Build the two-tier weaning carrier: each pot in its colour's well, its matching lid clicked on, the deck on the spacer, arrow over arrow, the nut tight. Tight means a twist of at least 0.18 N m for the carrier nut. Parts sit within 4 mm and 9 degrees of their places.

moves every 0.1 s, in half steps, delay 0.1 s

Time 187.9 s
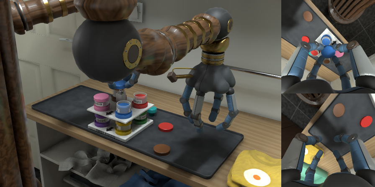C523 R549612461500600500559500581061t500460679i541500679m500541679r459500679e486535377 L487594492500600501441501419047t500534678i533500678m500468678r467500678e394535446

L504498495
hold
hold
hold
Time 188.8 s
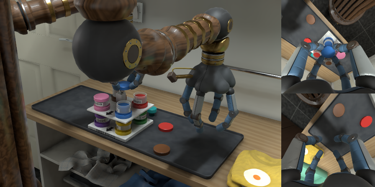C523 R549612461500600500559500581061t500460679i541500679m500541679r459500679e486535377 L488594491500600500441500419047t500534678i533500678m500467678r467500678e394535446

hold
hold
L498516497506500501500
L498534494512500504500
L499548491515498504500
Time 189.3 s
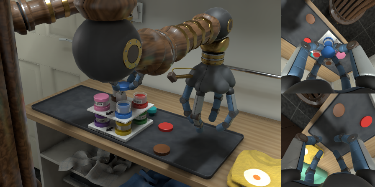C523 R549612461500600500559500581061t500460679i541500679m500541679r459500679e486535377 L488597491499600503441502419047t500534678i533500678m500467678r467500678e394535445

L500552490516500501500
L500544493510500500500
L497530500504500499500
L496516505
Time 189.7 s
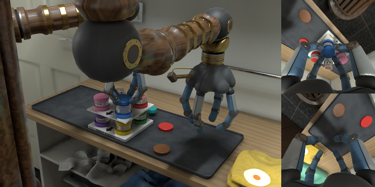C523 R549612461500600500559500581061t500460679i541500679m500541679r459500679e486535377 L488607490497599512441508419047t500534678i533500678m500467678r467500678e393535444

L495506511499500498500
L495504511488500496500
L496506508477500495500
L496502505483500497500
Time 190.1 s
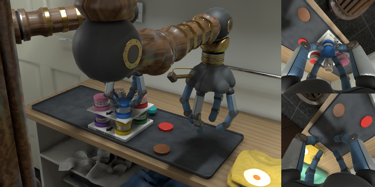C523 R549612461500600500559500581061t500460679i541500679m500541679r459500679e486535377 L488609492499600505441504419047t500534678i533500678m500468678r467500678e394535445

L497498502494500499500
hold
hold
L499502496t500488495i484500493m500517492r516501493
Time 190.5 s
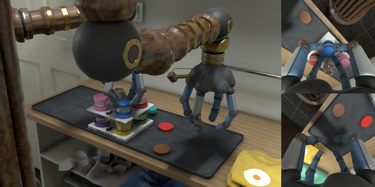C523 R549612461500600500559500581061t500460679i541500679m500541679r459500679e486535377 L488609492500600500442500419047t500534678i533500678m500468678r467500678e394535446

L500506493t500483492i477500489m500524488r523501489
L499508496r524501489
L498512497t500483492
L496514498r523501489
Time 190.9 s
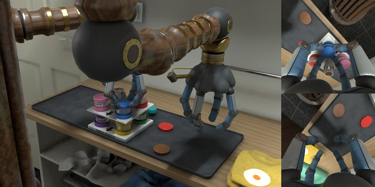C523 R549612461500600500559500581061t500460679i541500679m500541679r459500679e486535377 L488610492500600500442500419045t500533678i532500677m500469677r468500678e394535446

L496516498
hold
L496514498i477500489r523500489
hold
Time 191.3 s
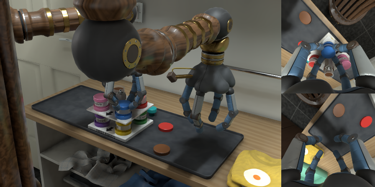C523 R549612461500600500559500581061t500460679i541500679m500541679r459500679e486535377 L488611492500600501442501419045t500533678i532500677m501469677r468500677e394535446

hold
L496504498
L496496498t500487494i482500492m499517492r518500492
L498496497t500496499i494500498m500506498r506500498
Lt500501500i501500500m499500500r500501500
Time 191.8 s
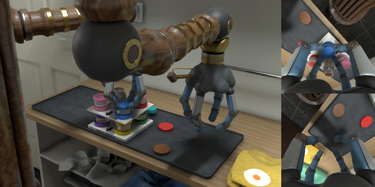C523 R549612461500600500559500581061t500460679i541500679m500541679r459500679e486535377 L488611492500600500442500419046t500534678i533500677m501469677r468500677e394535446

Lt500501500m500499500r499500500
Lt500502499i501500499m500499499r499500499
Lt500502499i502500499m500498499r498500499
Lt500503500i503500500m500498500r498500500
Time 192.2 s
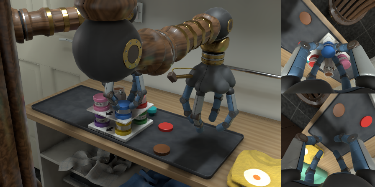C523 R549612461500600500559500581061t500460679i541500679m500541679r459500679e486535377 L488610491500600500441500419050t500536678i535500677m501466677r465500678e394535446

Lt500501500m500498500r498500500
L498498501i501500500
Lm500499500
Lt500501501i502500501m500497501r498500501
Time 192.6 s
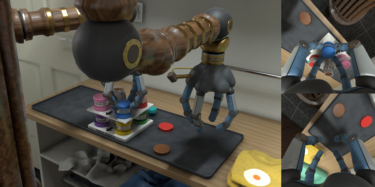C523 R549612461500600500559500581061t500460679i541500679m500541679r459500679e486535377 L488610491500600500441500419054t500538678i537500677m501464677r463500677e394535446

Lt500502501m499496501r497500501
Li503500501
Lm499498501
Lt500501500
R497500500 L499496498
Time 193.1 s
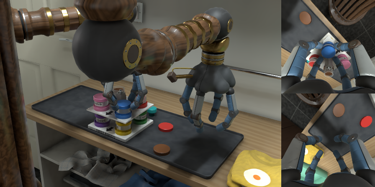C523 R549612461500600500559500581061t500460679i541500679m500541679r459500679e486535377 L488610491500600500441500419060t500540679i540500678m500460679r461500678e394535446

R491500509500504500500 L499486498m500499500
R485502520500506500500 L497472500t500501500i501500500r499500500
R478504535500510500500 L489454505
R469506549500514500500 L479442515
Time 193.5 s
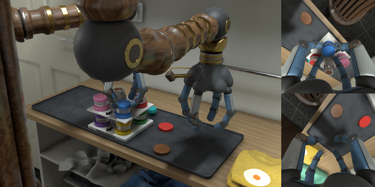C523 R547613464500600500561500579061t500460679i541500679m500541679r459500679e487535379 L488606492500600500441500419061t500540679i540500678m500460679r460500678e394535445

R461508562500516500500 L458454537
R456510570500518500500 L436476558
R453510575502520499500 L424494569
R453510575502520499500 L422506570
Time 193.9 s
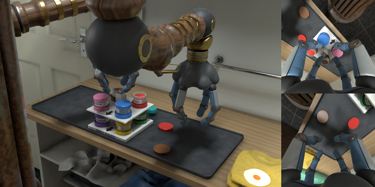C523 R538615479500600499571500570061t500460679i541500679m500541679r459500679e492535387 L477598501501600500441500419062t500541679i541500678m500460679r460500678e390535443

R453510575503520500500 L424510569
R454512574501520502500 L424512569
R456520570501520502500 L424512569
R462528561503518500500 L425512568
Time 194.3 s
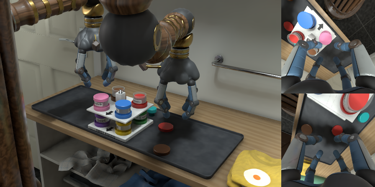C523 R527620498500600499583500556061t500460679i541500679m500541679r459500679e497533399 L458601519500600500441500419062t500541679i541500678m500460679r460500678e387535443

R475532537503514500500 L425512568
R489528513503510500500 L424512569
R497516500 L424512566
L426512565
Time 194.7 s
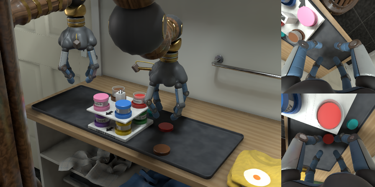C523 R524626503500600500587500549061t500460679i541500679m500541679r459500679e498532404 L441604535501600500441500419062t500541679i541500678m500460679r460500678e387535445

R500500497 L425514568
L427514566
L436516558
L447520547
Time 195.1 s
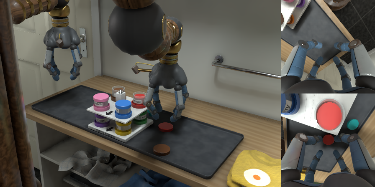C523 R524626503500600500587500549061t500460679i541500679m500541679r459500679e498532404 L427607548501600499441500419062t500541679i541500678m500460679r460500678e389535452

L468522528
L489520508
L497512500
L499504496
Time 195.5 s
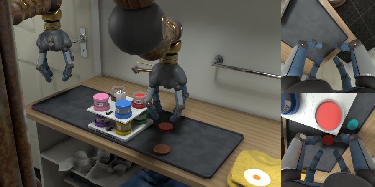C523 R524626503500600500587500549061t500460679i541500679m500541679r459500679e498532404 L421612554500600500441500419062t500541679i541500678m500460679r460500678e390535454

L500500497
hold
hold
hold
hold
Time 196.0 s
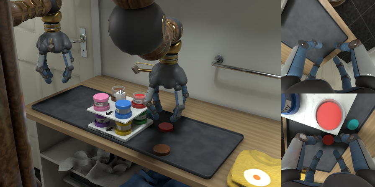C523 R524626503500600500587500549061t500460679i541500679m500541679r459500679e498532404 L421613554500600500441500419062t500541679i541500678m500460679r460500678e390535454

hold
L502496496
R501500494
hold
R500498497
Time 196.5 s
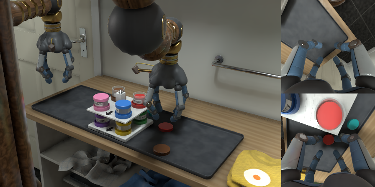C523 R524626503500600500587500549061t500460679i541500679m500541679r459500679e498532404 L421612554500600500441500419062t500541679i541500678m500460679r460500678e390535454

L500498497
R500500500
R500514500500502500500
R499528498
R499534498500500500500
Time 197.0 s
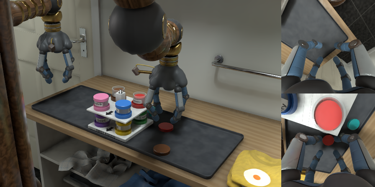C523 R524630503500600500587500548061t500460679i541500679m500541679r459500679e499532405 L421612554500600500441500419062t500541679i541500678m500460679r460500678e390535454

R500534497
R500528497
R500522497
R500516497
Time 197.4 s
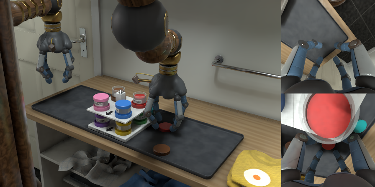C523 R524637503500600500587500549061t500460679i541500679m500541679r459500679e500531407 L421612554500600500441500419062t500541679i541500678m500460679r460500678e389535454

R500510497
R500506497
hold
hold
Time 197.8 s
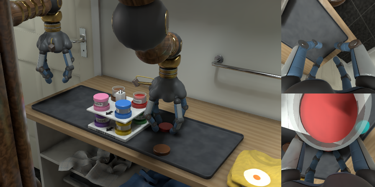C523 R524638503500600500587500549061t500460679i541500679m500541679r459500679e500531408 L421612554500600500441500419062t500541679i541500678m500460679r460500678e390535454

Rt500503500i497500500m500497500r503500500
Rt500508500i492500500m500492500r508500500
Rt500501500i498500500m500498500r502500500
Rt500505499i493500498m500494498r507500498
R499502496t500508497i488500496m500489496r512500496
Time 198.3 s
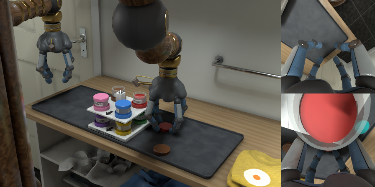C523 R524638503500600500587500549053t500464679i537499679m500536679r463500679e500531408 L421612554500600500441500419062t500541679i541500678m500460679r460500678e390535454

Ri487500495m500488495r513500495
Rt500507497
hold
Rm500492497
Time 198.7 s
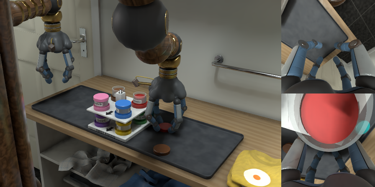C523 R524638503500600500587500549046t500466678i533500677m500532677r467499677e500531408 L421612554500600500441500419062t500541679i541500678m500460679r460500678e390535454

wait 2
R500486497
R500470497
R500450497
R499430498
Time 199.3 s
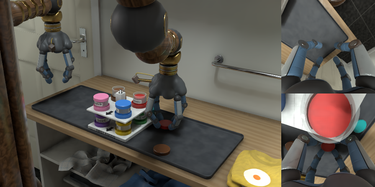C523 R524631503500600500587500549046t500467678i533500677m500532677r467499677e499532405 L421612554500600500441500419062t500541679i541500678m500460679r460500678e390535454

R497412500500498500500
R491402501498496501500
R477402506498488501500
R461410511497480500500
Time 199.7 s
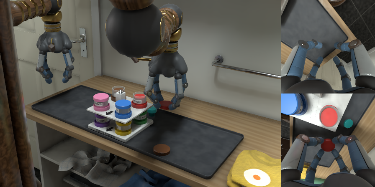C523 R522611504500600501585499553046t500467678i533500677m500532677r467499677e497533402 L421612554500600500442500419062t500541679i541500678m500460679r460500678e390535454

R447430515497472500500
R438448517498468501500
R432456519498464501500
R437458518500466500500
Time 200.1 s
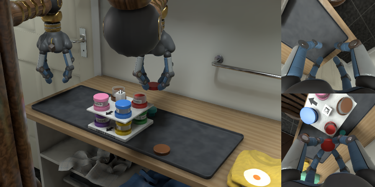C523 R507597508501600500568499574046t500467678i533500677m500532677r467499677e496532404 L421612554500600500442500419062t500541679i541500678m500460679r460500678e390535454

R450470513500474500500
R469484508498482501500
R485492503
hold
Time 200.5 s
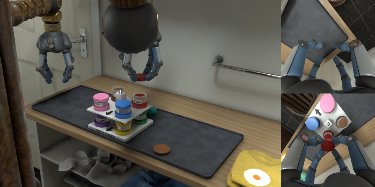C523 R501594510501600500559500581046t500467678i533500677m500532677r467499677e496532406 L421612554500600500441500419062t500541679i541500678m500460679r460500678e390535454

R500500497501500502500
hold
Rm501491497r509501497
hold
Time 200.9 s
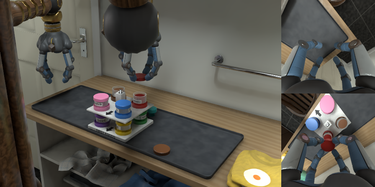C523 R501594510500600500559500581046t500467678i533500677m500532677r467500677e496532406 L421612554500600500441500419062t500541679i541500678m500460679r460500678e390535454

hold
R499514496501500494500
R497532492502500489500
R493548493503500483500
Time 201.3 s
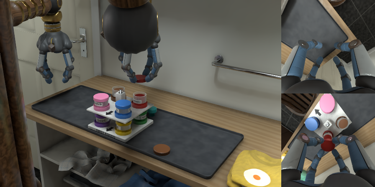C523 R501597510504600500559497581046t500467678i533500677m500532678r467500678e495532405 L421612554500600500441500419062t500541679i541500678m500460679r460500678e390535454

R492556496503500483500
R495544496503500490500
R500528497
R506514498
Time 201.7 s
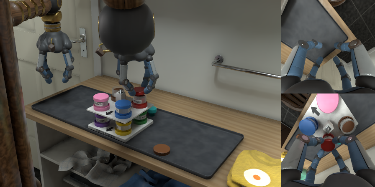C523 R500607510512599502559492581046t500467678i533500677m500532678r467500678e493533404 L421612554500600500441500419062t500541679i541500678m500460679r460500678e390535454

R512506499501500502500
R512506499499500513500
R509506499496500522500
R506502498497500517500
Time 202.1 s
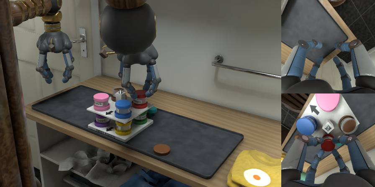C523 R502609510503600500559498581046t500467678i533500677m500532678r467500678e495532405 L421612554500600500441500419062t500541679i541500678m500460679r460500678e390535454

hold
hold
R500498497
Rt500508497i488500495m500488494r513500494
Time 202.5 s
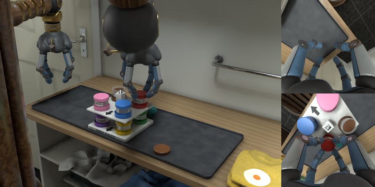C523 R502609510500600500559500581046t500467678i533500677m500532678r467500678e495532406 L421612554500600500441500419062t500541679i541500678m500460679r460500678e389535454

R497502500t500513495i480500491m500480490r521500490
R494504499t500515493i477500489m500477488r523500488
R496508498t500515493
R498512497t500515493r523501488
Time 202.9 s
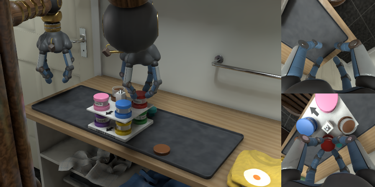C523 R501610510501600500559500581044t500467678i532500677m500531677r468500677e495532406 L421612554500600500441500419062t500541679i541500678m500460679r460500678e390535454

R499514496
R499516496
hold
R499514496
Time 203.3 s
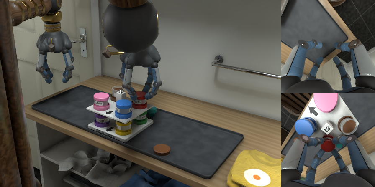C523 R501611510500600500559500581044t500468678i532500677m500531677r468500677e495532406 L421612553500600500441500419062t500541679i541500678m500460679r460500678e390534454

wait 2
R499504496
R499496496t500512494i483500492m500483492r517500492
R499496496t500504499i494500498m500494498r506500498
Rt500499500i500499500m500501500r499500500
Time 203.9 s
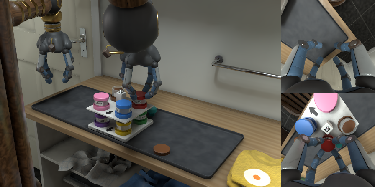C523 R501610510500600500559500581044t500467678i532500677m499531677r468500677e495532406 L421612554500600500442500419062t500541679i541500678m500460679r460500678e390535454

Rt500499500i501500500m500501500r499500500
Rt500498500i501500500m500501500r499500500
Rt500498500i502500500m500502500r498500500
R500498497t500497499i502500499m500502499
